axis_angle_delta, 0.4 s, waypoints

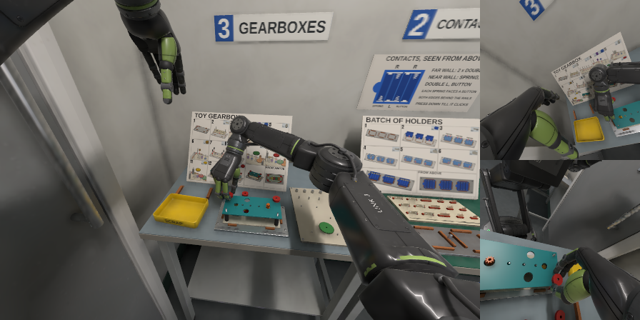R 523 -198 61, -1 -2 -100, -50 87 -1, 18, tips 15 29 124, 24 61 125, 6 63 125, -10 43 56, -22 41 51. L 516 -80 388, -1 0 -100, -94 33 1, 96, tips 15 12 123, 21 -106 124, 4 -106 125, -13 -107 122, -28 -104 102. Base. Camera 104 -40 445, 79 -37 -50, -42 -91 0

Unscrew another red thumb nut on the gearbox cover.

right position: 0.0 0.2 -0.3; rotation: -0.02 0.00 -1.00 43.7; gripper: 3.1; thumb: 0.0 -0.5 0.0; index: -0.1 0.9 0.0; middle: -0.1 0.5 0.0; ring: 0.0 -0.2 0.4; little: 0.0 -0.1 0.3
left position: 0.0 0.0 0.0
base: 0.0 0.0 0.0
